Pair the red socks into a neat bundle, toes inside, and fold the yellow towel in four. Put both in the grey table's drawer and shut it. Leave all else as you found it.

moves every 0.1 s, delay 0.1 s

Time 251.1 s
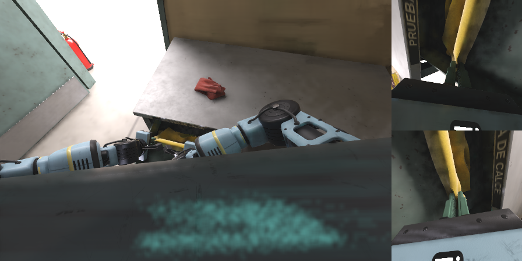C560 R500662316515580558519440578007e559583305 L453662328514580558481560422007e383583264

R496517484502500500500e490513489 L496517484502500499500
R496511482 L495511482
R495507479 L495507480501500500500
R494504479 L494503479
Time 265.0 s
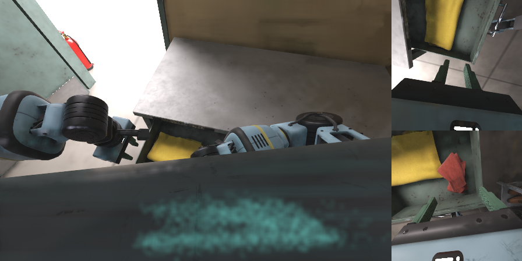C560 R511636281501600506597500475100e583586301 L451614297502600509475509403035e376557271

R498470495496500500500e494474516
R499485497497500500500e497484509
hold
hold
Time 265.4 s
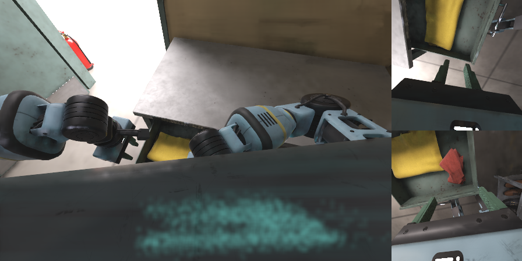C560 R510623279500600500597500475100e581577307 L451614297502600509475509403035e376557272

hold
R508498506500499500497 L508507495500500499495
R518495512500497500500 L517515490501500499486
R529493520500495500495 L526523485
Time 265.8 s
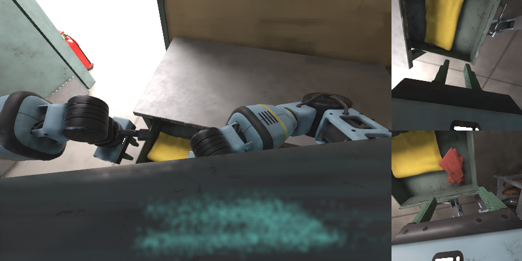C560 R510623279500600499597500476100e583576307 L451614297502600509476509403035e376558272

R536492525500493500494 L533529481501499500490
R540491527500492500500 L536533478502499500500
R540490527500492500497 L535533478502500499495
R540490527500492499500 L532531475502500499500e530529509
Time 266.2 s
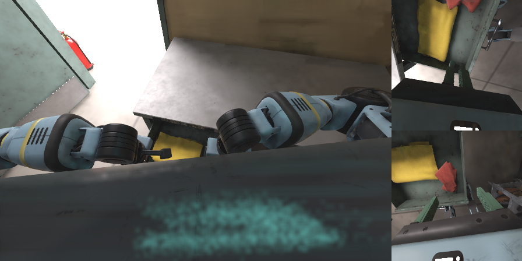C560 R526619290500600500599500486091e601569304 L465627288502599511476511404011e387570278

R540491527500493499497 L527527472501500499495
R540491527500493500500 L518523467501500500500
R540490527500492500496e535478476 L509520462501500500500
R539490526500492500500e530479476 L500515456
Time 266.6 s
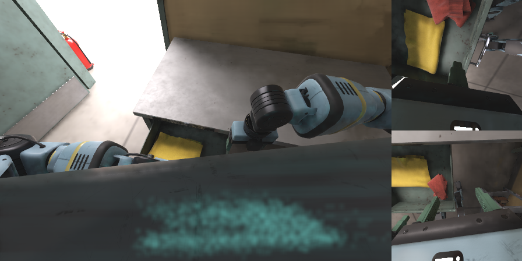C560 R543615301500600500600500497085e620560294 L476639276503599513476513404000e398582280

R538491525500493499500e525483477 L493512452
R531493521500494499500 L491513455
R523495515500496500500 L491518461
R512497509500498500500 L493527475
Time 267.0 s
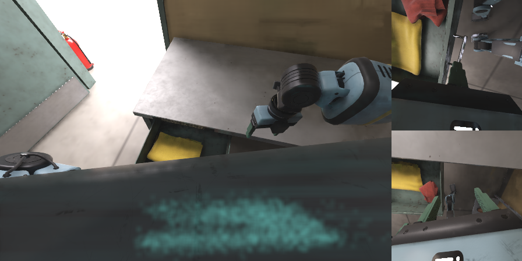C560 R557612311500600500600500507081e630552285 L475644259504599513476514404000e399591272

L496536488
L499541496
L500542499e502507493
L501536502e504505497
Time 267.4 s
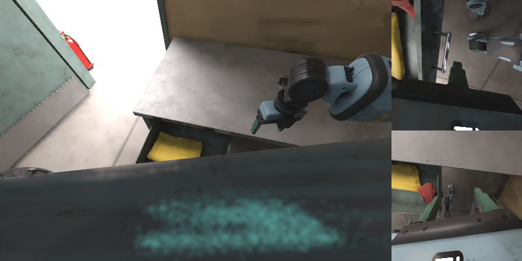C560 R562611314500600500600500510081e632551283 L473657249504599513476514404000e398597265

L501527507
L502515512501500500500
L504505516
L505500520502500499500
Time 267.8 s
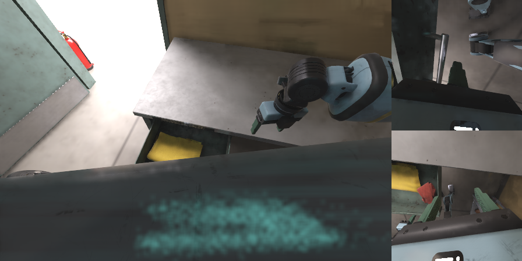C560 R562611314500600500600500510081e632551283 L473672252504599514476514404000e399598264

L506500524503500499500
L508500535506500498500
L510500544509500498500e506494513
L511500549511500498500e508494514
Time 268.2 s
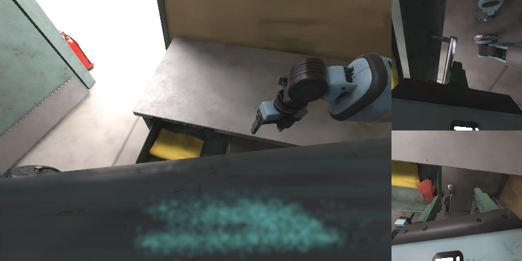C560 R562611314500600500600500510081e632551283 L476672262505598518476519405000e401597268

L511500549511500498500e508495513
L511500547511500497500e508496511
L511500547511499497500e508496510
L511499547510499497500
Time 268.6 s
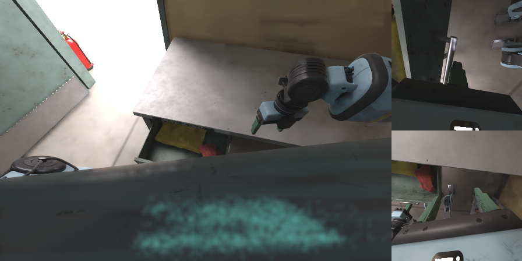C560 R562611314500600500600500510081e632551283 L481672282509594534477535409000e404595273

L511499547510500498500
L511500545510500498500
L511500545511500497500
L510500544510500497500e512499508
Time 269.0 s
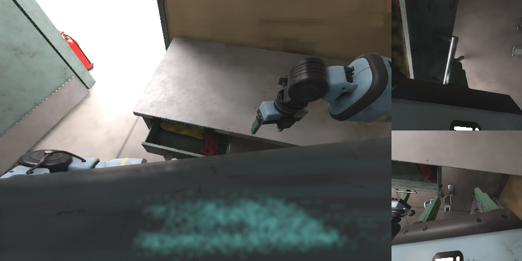C560 R562611314500600500600500510081e632551283 L486672302512587548479549416000e409594277

L510500543510500498500e514498509
L508500538508500499500
L507500531507500498500
R500500500 L506500526506500498500
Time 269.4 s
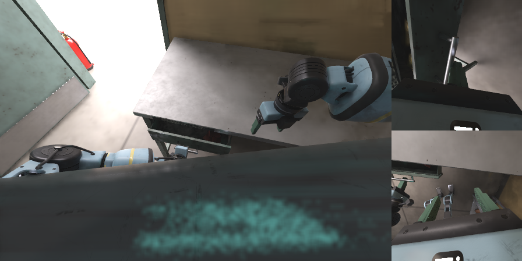C560 R562611314500600500600500510081e632551283 L491672321515579560481562424000e414593280

L505500523505500499500
L504500520504500499500
L504500516504499499500
L503501513
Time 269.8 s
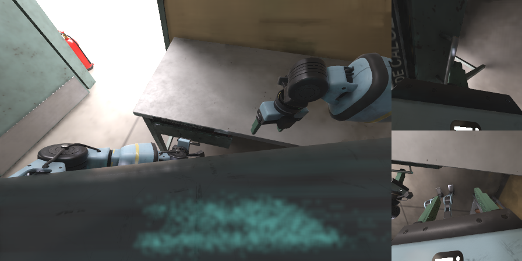C560 R562611314500600500600500510081e632551283 L493672330517574565482567428000e418594281

L502501511502500500500
L501501507
hold
L500501501
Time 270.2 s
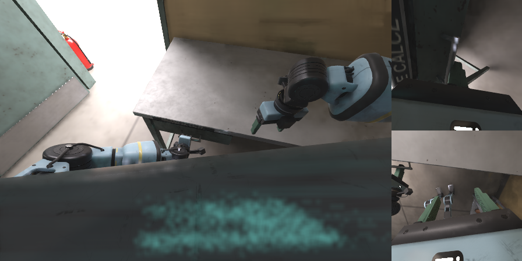C560 R562611314500600500600500510081e632551283 L494672335517571568483571431000e420595281

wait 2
L500501501
L500501502
hold
L500501503
hold
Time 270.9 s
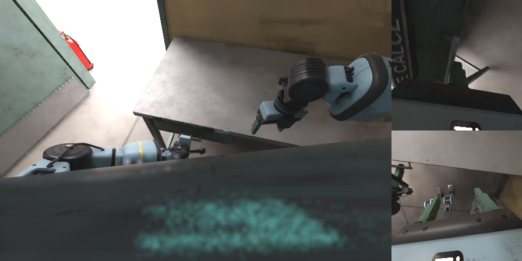C560 R562611314500600500600500510081e632551283 L494672336517571568483571431000e420594281

L500501503
hold
L500501502
L500501502
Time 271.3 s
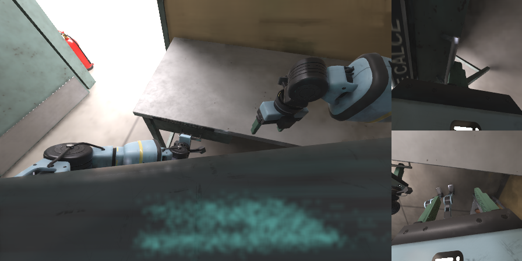C560 R562611314500600500600500510081e632551283 L495672336517571568483571431000e421594281

L500501503
L500501503
hold
L500501502
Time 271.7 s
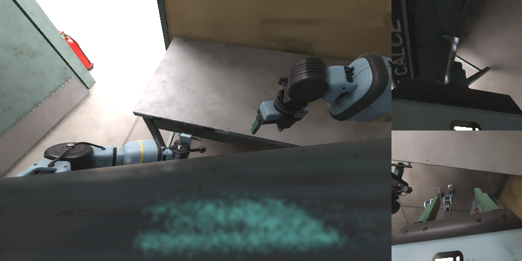C560 R562611314500600500600500510081e632551283 L495672337517571568483571431000e421594281

L500501502
L500501503
hold
L500501502
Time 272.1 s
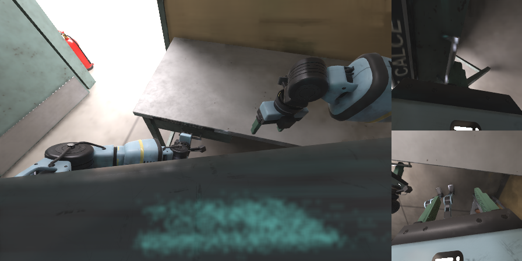C560 R562611314500600500600500510081e632551283 L495672338517571569483571431000e421594282

L500501502
L501501503
hold
L500501502
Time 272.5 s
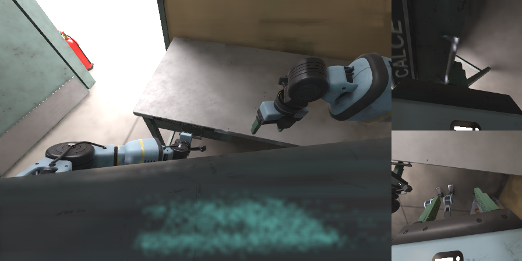C560 R562611314500600500600500510081e632551283 L495672339517571569483571431000e422594282

L500501502
L500501503
L501501503
L501501504
L500501501
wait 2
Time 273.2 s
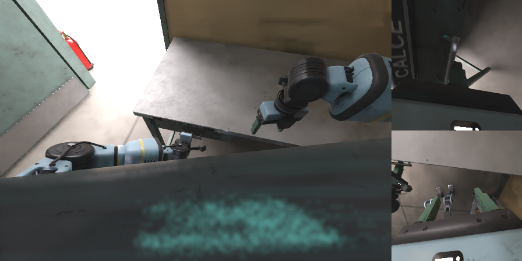C560 R562611314500600500600500510081e632551283 L495672339517571569483571431000e422594282

hold
L500501501
hold
L499501499
L498500493
L496496485500500500520
L494489475
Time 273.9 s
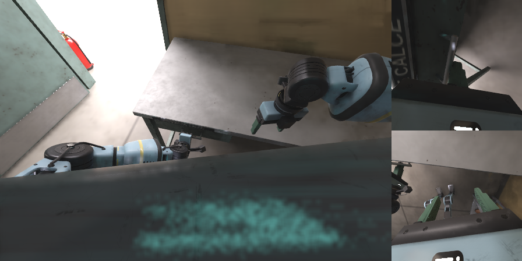C560 R562611314500600500600500510081e632551283 L495672336517571568483571431000e421594281

L493481470500500500540
L493472470
L494463473500500500531e479488500
L495457480e482484505
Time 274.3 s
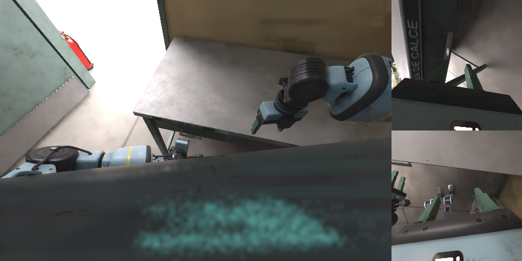C560 R562611314500600500600500510081e632551283 L491662324517571568483570431047e412593279

L497458487e487485506
L498464492e491488505
L499474495e495491504
L500488497
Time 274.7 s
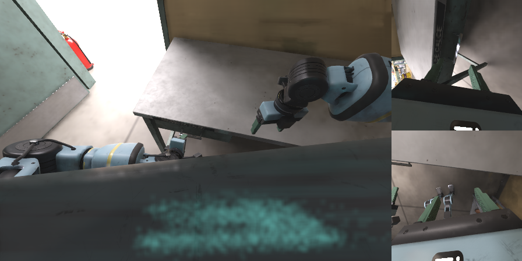C560 R562611314500600500600500510081e632551283 L490645318517571568483570431060e406587281

hold
L500500501
hold
hold
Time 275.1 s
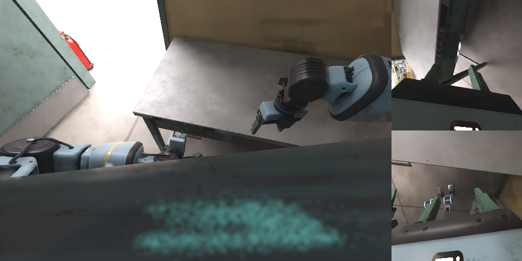C560 R562611314500600500600500510081e632551283 L490644318517571568483570431060e405586281

hold
hold
hold
hold
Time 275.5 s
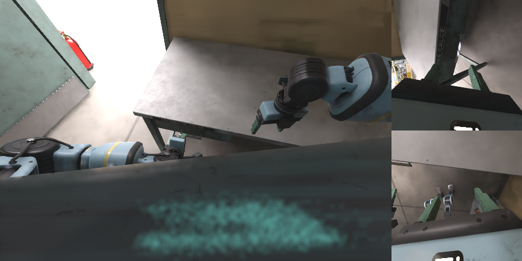C560 R562611314500600500600500510081e632551283 L490644318517571568483570431060e405586281

hold
hold
hold
hold
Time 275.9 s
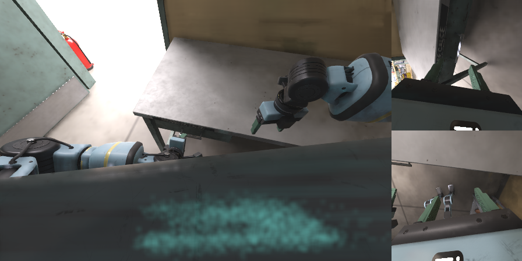C560 R562611314500600500600500510081e632551283 L490644318517571568483570431060e405586281

done
